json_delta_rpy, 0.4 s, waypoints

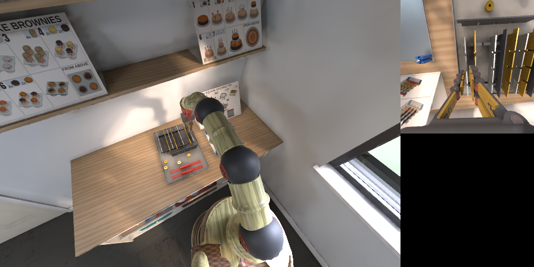R 748 206 916, 0 -1 -100, -28 96 -1, 11. Base. Camera 53 188 1865, 56 -6 -83, -9 -100 0

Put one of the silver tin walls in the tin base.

{"arm": {"position": {"x": 2.9, "y": -2.8, "z": -37.4}, "rotation": {"roll": 0.2, "pitch": 0.1, "yaw": 0.0}}, "base": {"forward": 0.0, "left": -0.2, "turn_left": 0.0}}
